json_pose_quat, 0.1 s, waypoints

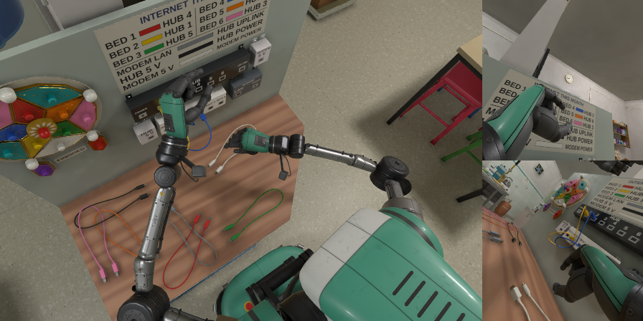R 584 -38 134, 49 43 -76, 45 63 64, 17, tips 15 25 124, 15 69 125, 7 43 74, -10 40 66, -21 39 59. L 614 50 527, 37 -93 1, -54 -22 -81, 17, tips 15 -24 124, 15 -69 126, 7 -44 74, -10 -40 66, -22 -39 59. Base. Camera 237 261 1099, 28 -29 -92, -55 -83 9
{"right": {"position": [0.584, -0.038, 0.134], "rotation": [0.171, 0.310, 0.886, 0.301], "gripper": 0.017, "thumb": [0.015, 0.025, 0.124], "index": [0.015, 0.069, 0.125], "middle": [0.007, 0.043, 0.074], "ring": [-0.010, 0.040, 0.066], "little": [-0.021, 0.039, 0.059]}, "left": {"position": [0.614, 0.050, 0.527], "rotation": [0.087, 0.339, -0.617, 0.705], "gripper": 0.017, "thumb": [0.015, -0.024, 0.124], "index": [0.015, -0.069, 0.126], "middle": [0.007, -0.044, 0.074], "ring": [-0.010, -0.040, 0.066], "little": [-0.022, -0.039, 0.059]}, "base": [0.000, 0.000, 0.000]}

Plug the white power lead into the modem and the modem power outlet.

{"right": {"position": [0.584, -0.028, 0.083], "rotation": [-0.011, 0.436, 0.862, 0.259], "thumb": [0.015, 0.024, 0.124], "index": [0.016, 0.069, 0.125], "middle": [0.006, 0.043, 0.073], "ring": [-0.010, 0.041, 0.065], "little": [-0.022, 0.039, 0.059]}, "left": {"position": [0.586, 0.112, 0.523], "rotation": [-0.101, 0.216, -0.659, 0.713], "thumb": [0.015, -0.025, 0.124], "index": [0.015, -0.069, 0.125], "ring": [-0.010, -0.040, 0.065], "little": [-0.021, -0.039, 0.059]}}
